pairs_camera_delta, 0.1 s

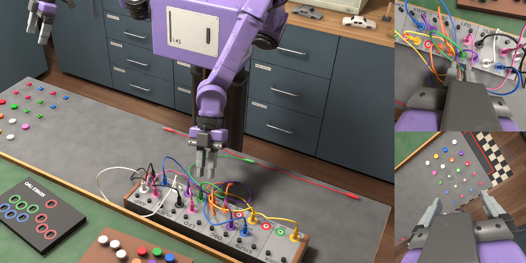R -548 -330 1599, -34 87 35, -60 -49 63, 94. L 23 112 1262, -7 99 14, -92 -12 36, 20. Base. Camera 972, 0 -79 -62

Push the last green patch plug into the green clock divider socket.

R: position x=-2 y=+1 z=+1 rotation rx=+0.0 ry=+0.1 rz=+0.0 | L: position x=+5 y=-35 z=+3 rotation rx=+5.5 ry=+12.7 rz=+0.4 | base forward=+0 left=+0 turn_left=+0.0
